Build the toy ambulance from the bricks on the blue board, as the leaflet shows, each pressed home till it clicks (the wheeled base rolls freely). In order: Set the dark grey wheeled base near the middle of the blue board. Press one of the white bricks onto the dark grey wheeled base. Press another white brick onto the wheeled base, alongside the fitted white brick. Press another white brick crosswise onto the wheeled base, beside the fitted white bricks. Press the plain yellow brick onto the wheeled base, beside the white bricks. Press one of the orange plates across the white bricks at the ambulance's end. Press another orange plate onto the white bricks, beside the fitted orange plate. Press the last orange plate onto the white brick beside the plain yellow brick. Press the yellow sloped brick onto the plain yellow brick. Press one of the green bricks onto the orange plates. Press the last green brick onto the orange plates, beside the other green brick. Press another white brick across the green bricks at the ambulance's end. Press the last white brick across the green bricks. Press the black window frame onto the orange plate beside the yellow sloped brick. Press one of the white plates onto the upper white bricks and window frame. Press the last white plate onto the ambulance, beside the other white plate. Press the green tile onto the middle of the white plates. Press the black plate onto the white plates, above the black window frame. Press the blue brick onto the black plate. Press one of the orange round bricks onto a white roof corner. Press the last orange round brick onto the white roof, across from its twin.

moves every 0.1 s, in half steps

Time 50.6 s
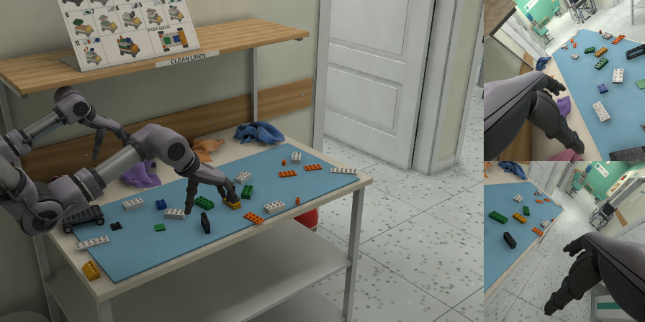C527 R477680545500600500580500560096t515488623i526605624m505606625r484606622l460602603e390651493 L395686636500600500420500440096t515512623i526395624m505394625r484394622l460398603e320658566

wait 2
Lr501511501l501502501
Lr504542494l505524507
Lr505563467l511553495
Lr504551447l512560467
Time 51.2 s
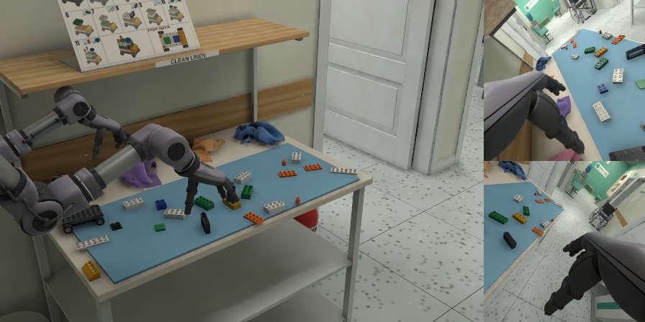C527 R477680545500600500580500560096t515488623i526605624m505606625r484606622l460602603e390651493 L395686636500600500420500440096t515512623i526395624m505394625r486423620l463413609e320658566

Lr501523457l507539454
Lr500504479l502511465
Lr500501493l499499485
Lr500500495l500499494
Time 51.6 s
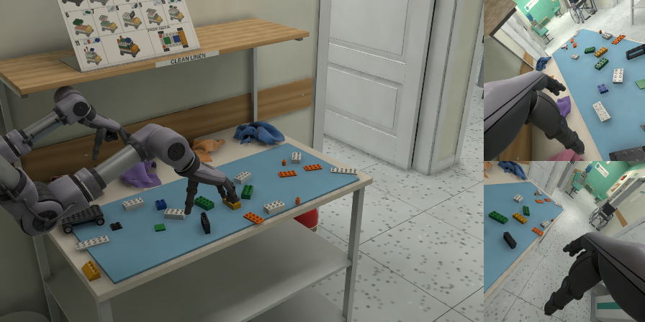C527 R477680545500600500580500560096t515488623i526605624m505606625r484606622l460602603e390651493 L395686636500600500420500440096t515512623i526395624m505394625r489461570l473463563e320658566

R500504490500502500500 L498502502t500497501i500503501m500504500l500500496
R499510473500504500500 L491508505500502500500t500493501i499507501m500507500
R495518450500506500500 L482516507500504500500t500490501i499509501m500505500l500500499
R490522429500508500500 L476522508500504500500t500496501i500504500m500505500
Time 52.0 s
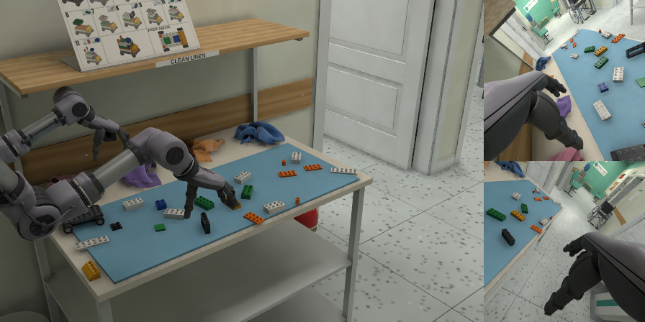C527 R477682540500600500582500558096t515488623i526605624m505606625r484606622l460602603e389653489 L393687637500600500419500441090t515505624i525402626m505399625r489460566l473463559e318658567

R487524412500508500500 L470526511500506500500t500497500i500502500m500505500
R483524402500510500500 L465528514500506500500t500491501i500503500m500505500r500500499l500500499
R475520398500508500500 L461528515500506500500t500500499i500501500m500501500l500500501
R470514397500508498500 L459530515500508500500t500497500i500502500m500503500l500500501
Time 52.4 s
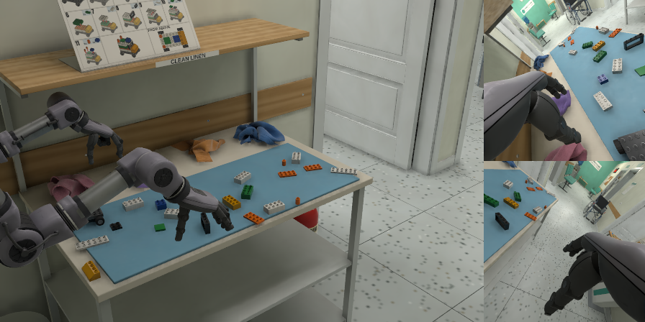C527 R474686524500600500585500553096t515488623i526605624m505606625r484606622l460602603e383659472 L387692639500600500417500444080t515499625i525405626m505404625r489460566l473463559e310658570

R463508398 L455530514500508500500t500503499i500499500m500499500
R459500401498502498500 L452528516500508500500m500499500
R452492406 L452526516500506500500t500502500m500499500l500500499
R444486413498498500500 L451526516500506500500
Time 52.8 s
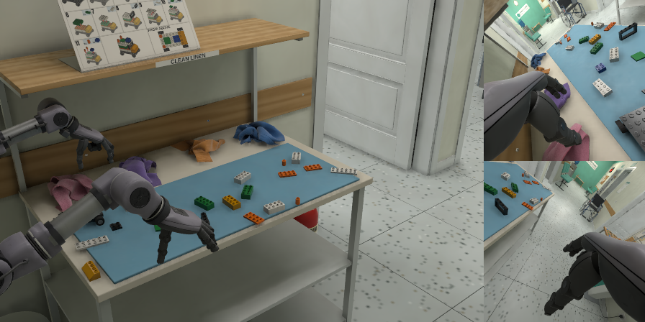C527 R464687501502600500586498551096t515488623i526605624m505606625r484606622l460602603e375662451 L377699643500600500414500449083t515502624i525404626m505404625r489460566l473462560e299657574

R437480420500494500500 L448526517500506500500
R427474428500490502500 L444524517500508500500
R431472445499490504500 L451518514500506500500
R438472459499490504500 L459514513500504498500
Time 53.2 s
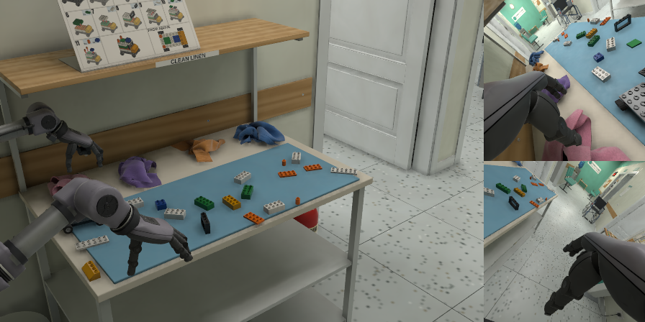C527 R452682487502600500584498555096t515488623i526605624m505606625r484606622l460602603e367657427 L367703645500600500412499453083t515502624i525404626m505404625r489460566l473463559e288654578

R450476471499490504500 L470510511500504498500
R463482481499492504500 L477508506
R477488490 L487504506
hold
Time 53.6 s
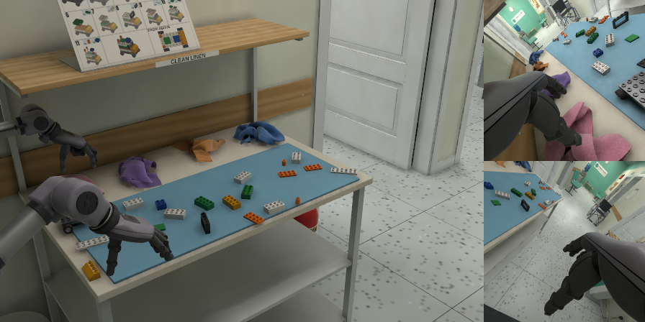C527 R442677481500600500580500560096t515488623i526605624m505606625r484606622l460602603e364652416 L361705647501600500411500455083t515502625i525404626m505404625r489460566l473463559e282651580

L500500500
hold
hold
B501499501
